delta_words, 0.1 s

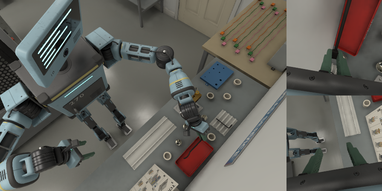R -329 783 156, 37 87 34, 69 0 -73, 60. L 230 926 232, 40 81 -43, -56 58 58, 13. Base. Camera 1086, -8 88 47, 100 9 0

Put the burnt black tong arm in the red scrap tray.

R right 0 tipaway 0 L right 10 down 12 near 11 tipaway 0 close 13 B500500500
